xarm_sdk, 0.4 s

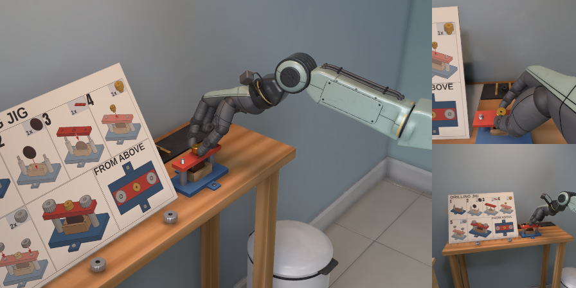R 496 -396 86, 59 11 -80, 17 -99 -2, 6, tips 19 38 149, 21 72 150, 8 54 75, -13 52 68. Base. Camera 945 727 801, -34 -79 -51, -92 40 0
arm.set_servo_cartesian([496.2, -396.4, 85.9, -178.7, -37.2, 8.8])
arm.set_gripper_position(45)
arm.move_thumb(19.2, 38.0, 148.5)
arm.move_index(21.1, 72.1, 150.1)
arm.move_middle(8.3, 54.2, 75.3)
arm.move_ring(-13.2, 51.7, 67.7)
base.move(0.0, 0.0, 0.0)

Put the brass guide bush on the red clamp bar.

arm.set_servo_cartesian([495.3, -396.2, 79.1, -178.8, -37.2, 8.8])
arm.set_gripper_position(0)
arm.move_thumb(21.6, 52.9, 144.3)
arm.move_index(23.4, 57.4, 145.3)
arm.move_middle(8.2, 54.2, 75.2)
arm.move_ring(-13.2, 51.8, 67.8)
